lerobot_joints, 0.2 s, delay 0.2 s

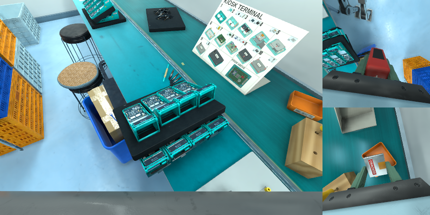R joints 103 75 -78 54 -66 69 -59, 537 -653 119, 40 26 -88, 53 -85 -1, 53. L joints 148 73 -75 129 -54 115 -114, 309 322 360, -1 -1 -100, 0 100 -1, 42. Torso joints 375. Base. Head 0 54. Camera 198 0 516, 58 0 -81, 0 -100 0
{"right_j1.pos": 103.0, "right_j2.pos": 75.3, "right_j3.pos": -77.6, "right_j4.pos": 53.9, "right_j5.pos": -66.5, "right_j6.pos": 69.0, "right_j7.pos": -59.3, "right_grip.pos": 48, "left_j1.pos": 147.7, "left_j2.pos": 72.6, "left_j3.pos": -75.2, "left_j4.pos": 129.3, "left_j5.pos": -53.7, "left_j6.pos": 114.8, "left_j7.pos": -113.6, "left_grip.pos": 38, "t1.pos": 374.7, "forward.pos": 0.0, "left.pos": 0.0, "turn_left.pos": 0.0, "pan.pos": 0.1, "tilt.pos": 54.3}

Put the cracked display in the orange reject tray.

{"right_j1.pos": 98.1, "right_j2.pos": 68.2, "right_j3.pos": -77.3, "right_j4.pos": 44.4, "right_j5.pos": -64.0, "right_j6.pos": 65.3, "right_j7.pos": -64.1, "right_grip.pos": 39, "left_j1.pos": 147.8, "left_j2.pos": 72.5, "left_j3.pos": -75.2, "left_j4.pos": 129.2, "left_j5.pos": -53.6, "left_j6.pos": 114.9, "left_j7.pos": -113.6, "left_grip.pos": 30, "t1.pos": 374.7, "forward.pos": -0.2, "left.pos": -0.1, "turn_left.pos": 0.0, "pan.pos": 0.1, "tilt.pos": 54.3}
